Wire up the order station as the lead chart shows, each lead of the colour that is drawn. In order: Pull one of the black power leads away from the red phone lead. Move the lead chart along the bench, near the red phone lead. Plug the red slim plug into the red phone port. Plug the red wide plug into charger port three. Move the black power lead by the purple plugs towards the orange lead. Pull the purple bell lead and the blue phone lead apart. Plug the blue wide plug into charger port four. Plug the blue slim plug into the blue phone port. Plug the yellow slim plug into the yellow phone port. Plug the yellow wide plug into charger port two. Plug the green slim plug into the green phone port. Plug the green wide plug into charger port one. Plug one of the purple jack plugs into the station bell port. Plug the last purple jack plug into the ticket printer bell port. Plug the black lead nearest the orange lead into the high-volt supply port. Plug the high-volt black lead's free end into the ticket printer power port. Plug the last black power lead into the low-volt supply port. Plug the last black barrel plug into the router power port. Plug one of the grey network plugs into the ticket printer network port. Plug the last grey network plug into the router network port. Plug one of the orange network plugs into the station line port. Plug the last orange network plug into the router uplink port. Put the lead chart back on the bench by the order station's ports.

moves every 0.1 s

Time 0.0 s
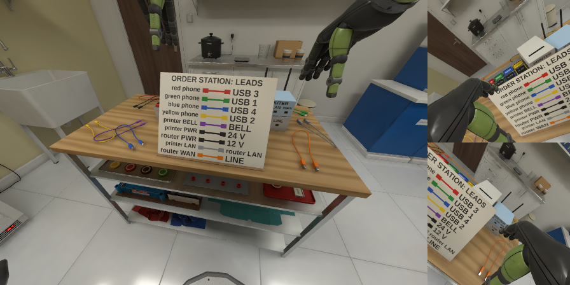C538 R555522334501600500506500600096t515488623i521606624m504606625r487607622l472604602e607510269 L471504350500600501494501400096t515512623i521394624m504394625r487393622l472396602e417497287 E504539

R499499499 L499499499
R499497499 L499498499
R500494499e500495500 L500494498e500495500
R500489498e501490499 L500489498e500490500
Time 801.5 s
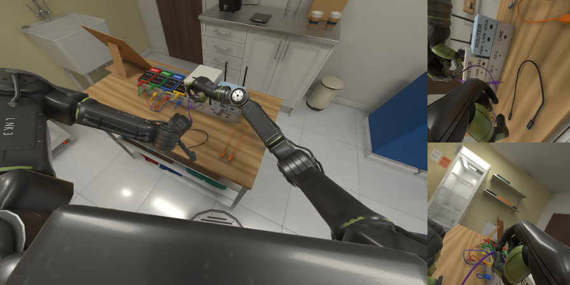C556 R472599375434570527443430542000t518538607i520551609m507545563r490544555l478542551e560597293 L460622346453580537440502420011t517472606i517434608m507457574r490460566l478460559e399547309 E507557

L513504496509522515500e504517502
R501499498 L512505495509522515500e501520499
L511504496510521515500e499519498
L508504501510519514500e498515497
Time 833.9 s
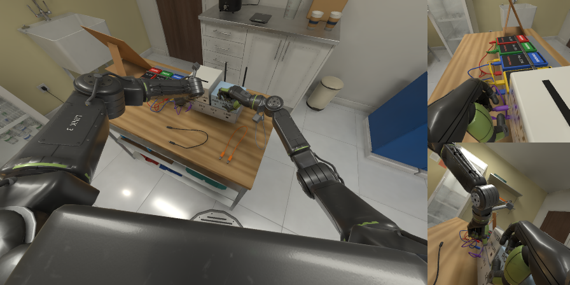C556 R506610377433570527443429542018t517524606i517570608m506544574r490540566l478539560e574602285 L463625401519586548597491478010t518471607i518435608m506457574r490460566l479461559e429556321 E507557

L499499499494501502500
L499499499492501502500
L499499499493501502500
L500499498496501501500
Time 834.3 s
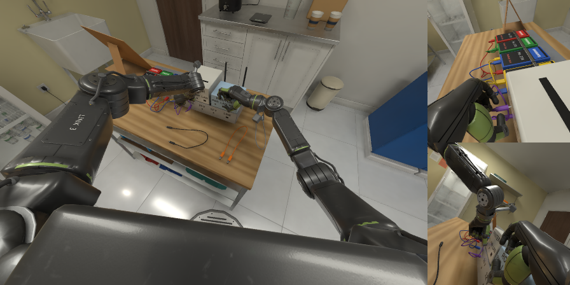C556 R506610377433570527443429542018t517524606i517570608m506544574r490540566l478539560e574602285 L463626401517591539597492477010t518471607i518435608m506457574r490460566l479461559e431556321 E507557

L500498498498500500500
hold
hold
L500499499t500496500i501505500
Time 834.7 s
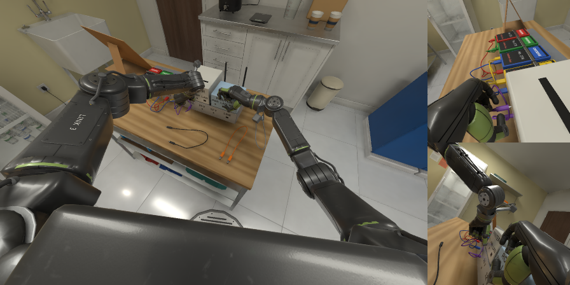C556 R506610377433570527443429542018t517524606i517570608m506544574r490540566l478539560e574602285 L463625401517591538597491477010t518471607i518435608m506457574r490460566l479461559e432556321 E507557

hold
Li500505500
Lt500498500i500505500
Lt499498500i500505500
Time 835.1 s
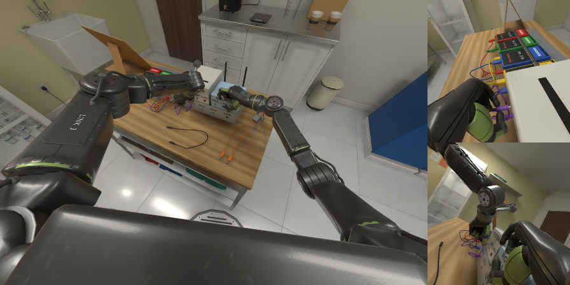C556 R506610377433570527443429542018t517524606i517570608m506544574r490540566l478539560e574602285 L463626401517591538597491477002t518466607i518442608m506457574r490460566l479461559e432556321 E507557

Lt500498500i501505500
Lt500497500
Lt501497497i501504497r500500499
Lt501489493i502512492m500500497r500500497l500500498
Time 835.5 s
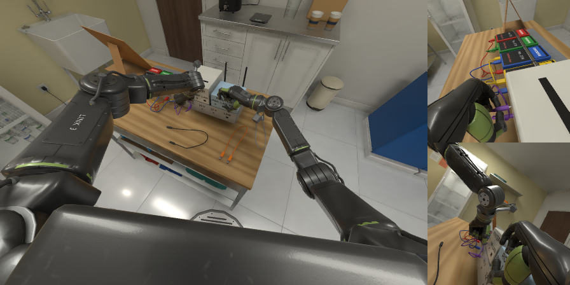C556 R506610377433570527443429542018t517524606i517570608m506544574r490540566l478539560e574602285 L463626401517591538597491477000t518465606i519445608m506457574r490460566l479461559e432556321 E507557

Lt502481487i504518486
Lt503479486i504520485m500500497r500500497l500500497
Lt503479487i503520486m500500497r500500497
Lm500500497r500500497l501499498
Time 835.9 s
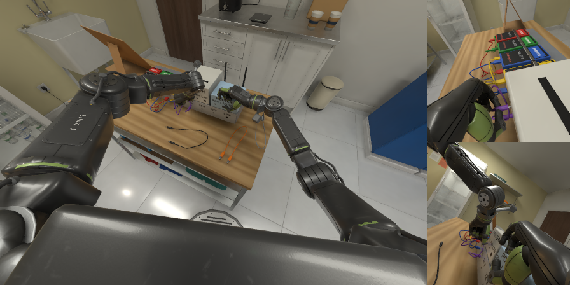C556 R506610377433570527443429542018t517524606i517570608m506544574r490540566l478539560e574602285 L463626401517591538597491477000t517463605i519446607m506457570r490460562l479460556e432556321 E507557

Lm500500497r500500497l501499498
Lm500500497r500500497l500499498
hold
L500498500m500500497r500499497l500500498
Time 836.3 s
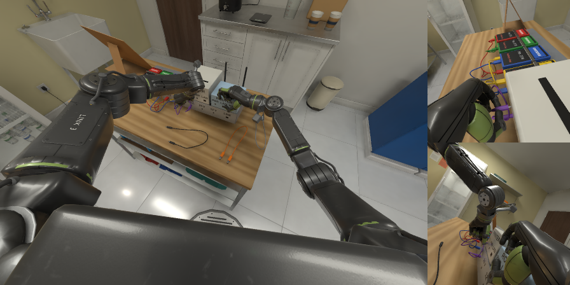C556 R506610377433570527443429542018t517524606i517570608m506544574r490540566l478539560e574602285 L463626401517591538597491477000t517463605i519446607m506456566r490460559l479459553e432556321 E507557

L500498501500499500500
L502498501m500499497l500499498
L503497501500499500500
L504497502500499499500r499499499
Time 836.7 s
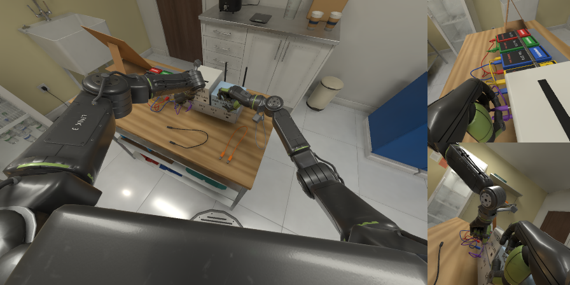C556 R506610377433570527443429542018t517524606i517570608m506544574r490540566l478539560e575602286 L463625402517591538597491479000t516463605i519446607m506456563r490459557l478458551e433556322 E507557

L504498503500499499500
L504498504500499499500
L504498504i505521485m500499500r500498499
L504497505500499500500
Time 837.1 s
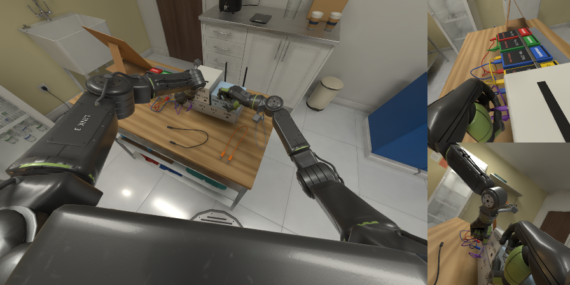C556 R506610377433570527443429542018t517524606i517570608m506544574r490540566l478539560e575602286 L463626403517591537598490481000t515463604i519446607m506455563r490458556l478458551e435557322 E507557

L505496505
hold
L506496503501500499500
hold
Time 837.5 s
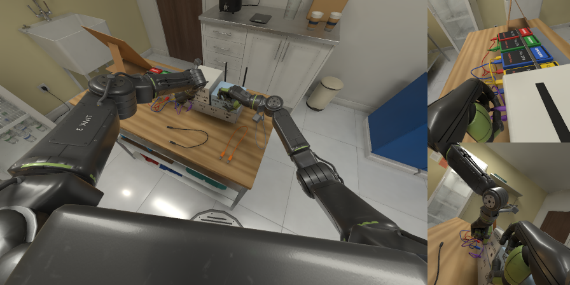C556 R506610378433570527443429542018t517524606i517570608m506544574r490540566l478539560e575602286 L464625403517591538598489482000t514462604i519446608m506455563r490457556l478458551e436557322 E507557

L505497503
hold
hold
hold
hold
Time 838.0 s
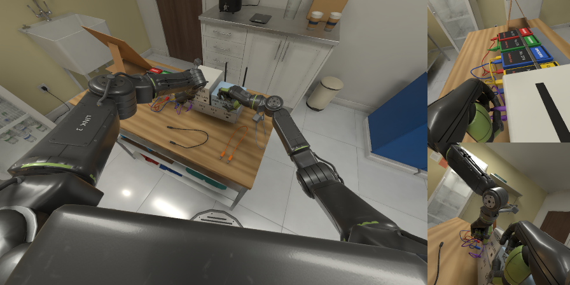C556 R506610378433570527443429542018t517524606i517570608m506544574r490540566l478539560e575602286 L464626403517591538598489482000t514462604i519446608m506455563r490457556l478458551e436557323 E507557

L506496504
L507495504
L508496503
L508497504
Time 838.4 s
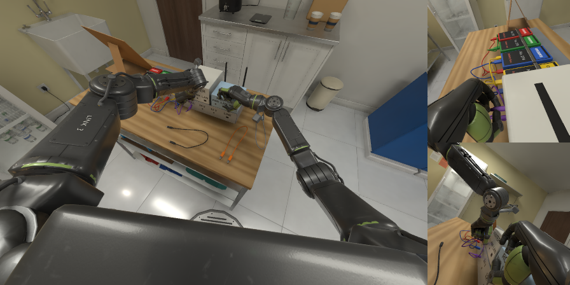C556 R506610378433570527443429542018t517524606i517570608m506544574r490540566l478539560e575602286 L464625403517591538598489483000t513462604i519446608m506455563r490457556l478458551e437557323 E507557

L507498504
L505498502500501500500
L505496501
hold
hold
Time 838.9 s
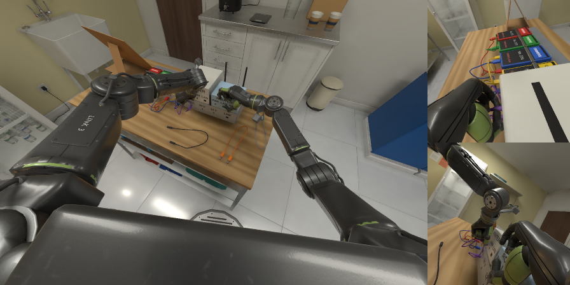C556 R506610377433570527443429542018t517524606i517570608m506544574r490540566l478539560e575602286 L465626404517591538598489483000t514462604i519445608m506455563r490457556l478458551e437558322 E507557

L506495502
hold
L506495503
L506495502
L504496500
